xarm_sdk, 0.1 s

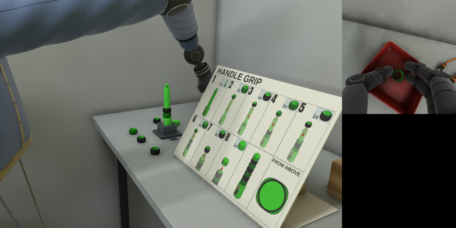R 824 419 33, 48 6 -88, 41 -90 16, 27, tips 0 -25 177, 15 22 177, -15 26 179. Camera 521 -776 431, 7 94 -32, 100 -8 0
arm.set_servo_cartesian([823.5, 418.5, 33.3, 169.5, -26.8, 29.4])
arm.set_gripper_position(151)
arm.move_thumb(0.0, -25.3, 176.9)
arm.move_index(15.2, 22.2, 177.5)
arm.move_middle(-15.2, 26.2, 178.8)

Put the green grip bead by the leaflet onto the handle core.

arm.set_servo_cartesian([823.4, 419.0, 34.6, 169.5, -26.8, 29.4])
arm.set_gripper_position(175)
arm.move_thumb(0.0, -27.0, 176.9)
arm.move_index(15.2, 25.2, 178.0)
arm.move_middle(-15.2, 28.0, 178.9)
